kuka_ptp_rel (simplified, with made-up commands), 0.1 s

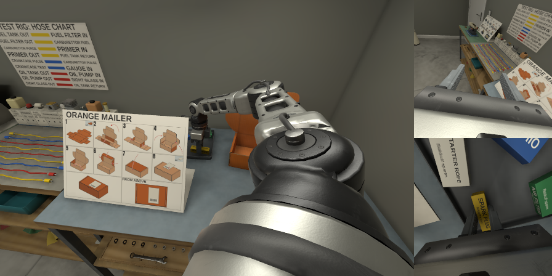R joints 68 75 -91 63 96 -67 -30, 391 -588 880, 0 0 -100, 29 -96 0, 24. L joints 56 12 -45 125 4 -100 45, 503 33 1212, 93 -16 -34, -17 -99 1, 80. Torso joints 480. Base. Head -62 36. Camera 81 -77 1369, 38 -72 -58, -88 -47 0

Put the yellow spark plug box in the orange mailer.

R: PTP_REL {A1 0.18, A2 0.16, A3 0.06, A4 0.28, A5 -0.18, A6 -0.24, A7 0.18}
R: GRIP(15.2)
